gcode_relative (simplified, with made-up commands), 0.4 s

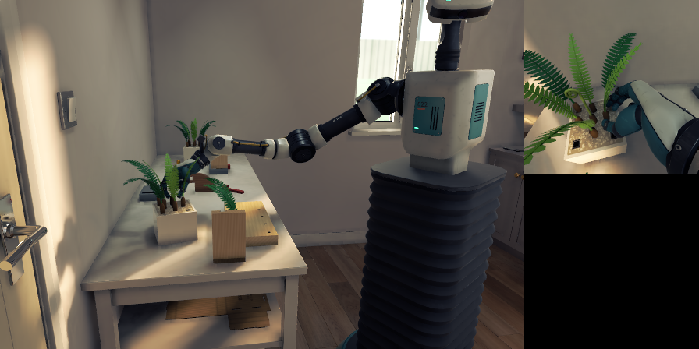R 619 -574 894, 48 45 -75, 70 -72 2, 25, tips 15 27 124, 24 67 126, 6 67 125, -10 40 63, -22 39 58. Base. Camera 1123 493 1269, -62 -74 -26, -77 64 1

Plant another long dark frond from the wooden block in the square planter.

G91 G1 X-42.4 Y-36.0 Z22.9 A0.1 B-0.9 C2.9 S25.2
M100 (ring) 0.0 0.0 2.4
M100 (little) 0.3 0.0 1.5
